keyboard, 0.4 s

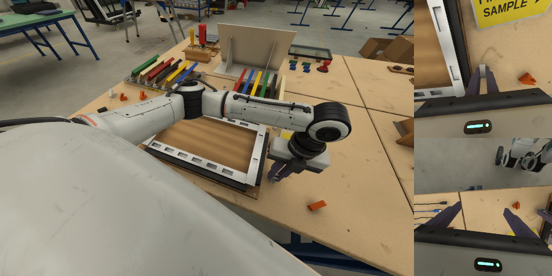R 470 308 -13, 0 100 0, -82 0 57, 128. L 230 449 189, 0 100 0, 94 1 -35, 15. Base. Head 35 52. Camera 476, 0 79 62, 100 0 0

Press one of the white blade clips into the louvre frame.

L> a33 r54 w10 q7 x15
